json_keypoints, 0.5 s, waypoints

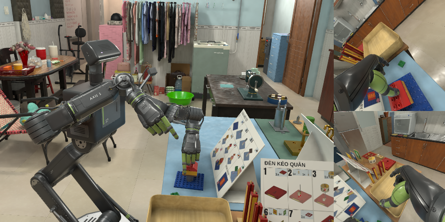R 526 -295 352, 50 41 -76, 64 -77 0, 54, tips 15 0 124, 14 94 125, 7 43 74, -10 40 66, -21 39 60. L 522 -90 109, 0 0 -100, -23 97 0, 55, tips 15 1 124, 15 -94 126, 6 -44 74, -10 -40 66, -21 -39 60. Base. Camera 850 -1145 739, -35 88 -33, 92 38 3
{"right": {"points": [466.2, -344.9, 443.0, 502.7, -266.9, 351.6, 549.7, -323.9, 351.7], "thumb": [14.9, -0.1, 124.0], "index": [14.5, 94.3, 125.2], "middle": [6.6, 43.3, 74.4], "ring": [-9.8, 40.2, 66.2], "little": [-21.4, 39.5, 59.7]}, "left": {"points": [522.5, -90.2, 228.5, 513.4, -54.2, 108.5, 530.9, -126.7, 108.6], "thumb": [15.2, 0.7, 124.4], "index": [15.3, -93.8, 125.5], "middle": [6.1, -43.9, 73.7], "ring": [-10.0, -40.4, 65.7], "little": [-21.5, -39.1, 59.7]}, "base": [0.0, 0.0, 0.000]}

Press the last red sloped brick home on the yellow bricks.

{"right": {"points": [465.8, -344.8, 443.2, 502.5, -267.1, 351.7, 549.3, -323.8, 351.9], "thumb": [15.1, 0.5, 124.4], "index": [14.6, 94.8, 125.0], "middle": [6.6, 43.3, 73.7], "ring": [-9.8, 40.3, 65.6], "little": [-21.3, 39.0, 59.3]}, "left": {"points": [523.5, -90.0, 221.0, 514.4, -54.0, 101.0, 531.9, -126.4, 101.0], "thumb": [15.3, 0.5, 124.4], "index": [15.2, -93.9, 125.5], "middle": [6.1, -44.1, 73.6], "ring": [-10.0, -40.6, 65.7], "little": [-20.9, -39.1, 59.1]}, "base": [0.2, -0.1, 0.000]}
